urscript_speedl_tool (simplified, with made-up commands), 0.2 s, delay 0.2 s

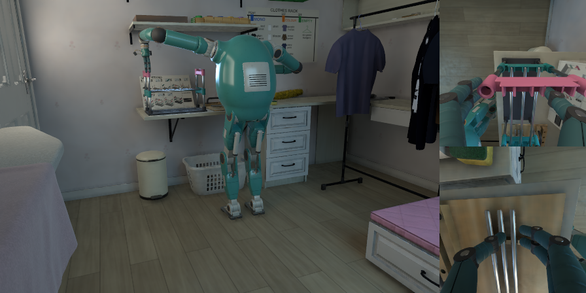R 289 252 2576, -4 99 14, 34 14 -93, 21, tips 0 -20 145, 12 18 146, -12 19 146. L -511 5 2260, 2 100 0, -31 0 95, 101, tips 0 60 145, 12 -58 147, -12 -59 147. Base. Camera 1067, -1 24 97, 100 2 0

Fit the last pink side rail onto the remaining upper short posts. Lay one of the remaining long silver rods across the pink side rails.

right: speedl(in_tool([0.000, 0.000, 0.000, 0.00, 0.00, 0.00]), a=5)
right: rq_move(210)
right: set_thumb([0.000, 0.000, 0.000])
right: set_index([0.000, 0.000, 0.000])
right: set_middle([0.000, 0.000, 0.000])
left: speedl(in_tool([-0.001, -0.001, -0.054, 0.00, 0.00, 0.00]), a=5)
left: rq_move(28)
left: set_thumb([0.000, 0.028, -0.001])
left: set_index([0.000, -0.021, 0.000])
left: set_middle([0.000, -0.022, 0.000])
set_base([0.000, 0.000, 0.00])
